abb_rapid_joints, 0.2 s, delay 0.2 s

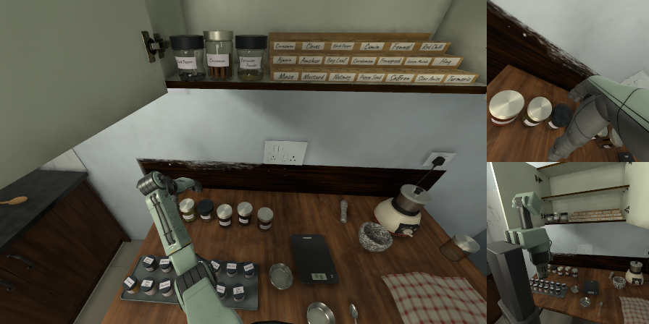R joints -58 36 88 -33 -99 44, 509 505 220, 3 -3 -100, 100 3 3, 115, tips 19 -12 148, 27 124 149, 5 125 150, -16 126 145. Torso joints 646. Base. Head 24 38. Camera 110 34 879, 72 32 -62, 40 -92 0
MoveAbsJ [-58.4,35.6,87.5,-32.7,-99.1,43.5], vmax, fine, tool0;
g_MoveTo 115.2;
Set_thumb [19.5,-12.0,147.7];
Set_index [27.3,124.0,149.4];
Set_middle [5.1,125.2,149.8];
Set_ring [-16.2,125.5,145.5];
Set_torso [646.0];
Set_base [0.0,0.0,0.0];
Set_head [23.8,38.0];

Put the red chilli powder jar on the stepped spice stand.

MoveAbsJ [-62.4,34.7,83.8,-40.2,-91.3,35.3], vmax, fine, tool0;
g_MoveTo 99.6;
Set_thumb [19.5,-3.1,148.7];
Set_index [27.2,115.4,150.2];
Set_middle [5.2,116.0,149.8];
Set_ring [-16.2,116.1,145.4];
Set_base [0.1,0.0,0.0];
